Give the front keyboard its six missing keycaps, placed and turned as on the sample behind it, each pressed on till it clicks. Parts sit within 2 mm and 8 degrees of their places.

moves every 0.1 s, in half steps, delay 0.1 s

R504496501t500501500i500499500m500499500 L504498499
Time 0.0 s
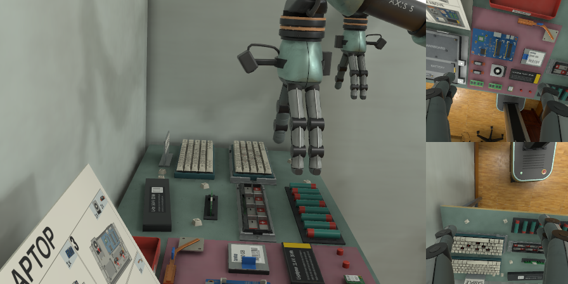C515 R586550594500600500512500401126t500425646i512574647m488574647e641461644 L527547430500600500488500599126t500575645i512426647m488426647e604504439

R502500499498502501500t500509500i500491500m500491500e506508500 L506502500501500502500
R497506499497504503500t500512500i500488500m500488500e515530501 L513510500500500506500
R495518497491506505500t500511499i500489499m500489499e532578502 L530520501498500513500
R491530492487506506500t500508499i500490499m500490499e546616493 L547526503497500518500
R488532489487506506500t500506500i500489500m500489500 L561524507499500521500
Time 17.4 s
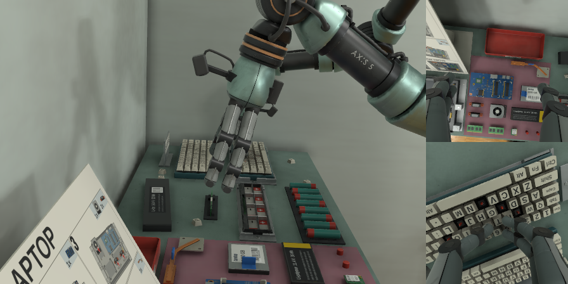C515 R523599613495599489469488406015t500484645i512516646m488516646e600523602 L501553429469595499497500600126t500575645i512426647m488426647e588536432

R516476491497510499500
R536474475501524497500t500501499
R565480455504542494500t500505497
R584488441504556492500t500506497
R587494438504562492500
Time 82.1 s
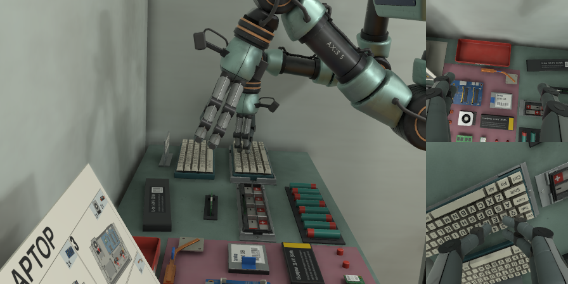C515 R523593601500600500464500407016t500483646i512516647m488516647e603538610 L497548463459591498497500600126t500575645i512426647m488426647e585541466

R509466497t500488500i500512500m500513500
R527446487t500487500i500514500m500514500
R549434477t500490500
R575442467
R592462459
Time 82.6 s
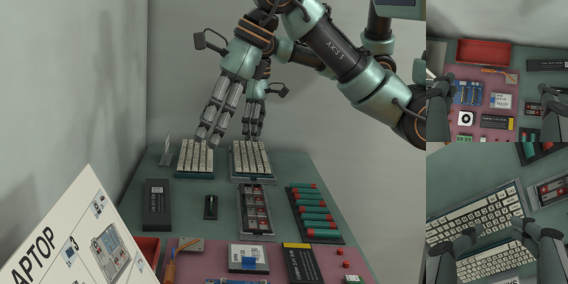C515 R533580597500600500465500407044t500469646i512530647m488530647e611536612 L497548463459591498497500600126t500575645i512426647m488426647e585541466

R595476456
R589482458
R569488467
R542492480
R520496491
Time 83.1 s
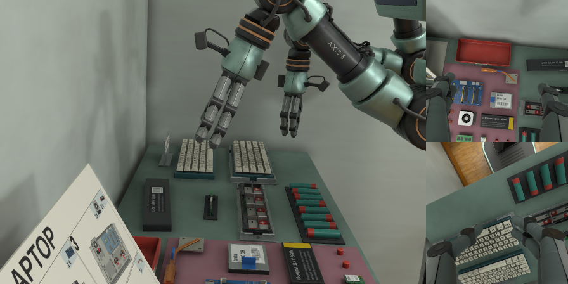C515 R552576588499600500464500407045t500468646i512531647m488530647e629533601 L497548463459591498497500600126t500575645i512426647m488426647e585541466

hold
hold
hold
hold
hold
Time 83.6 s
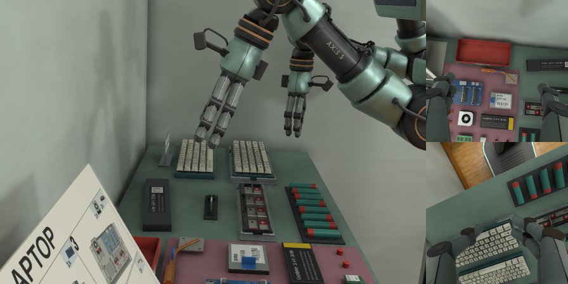C515 R554576588500600500464500407045t500468646i512531647m488530647e631533598 L497548463459591498497500600126t500575645i512426647m488426647e585541466

hold
hold
hold
hold
hold
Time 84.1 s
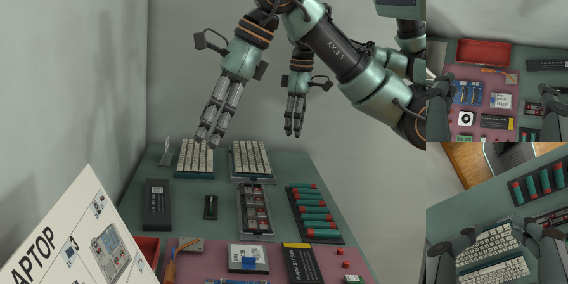C515 R554576587500600500464500407045t500468646i512531647m488530647e631533598 L497548463459591498497500600126t500575645i512426647m488426647e585541466

done
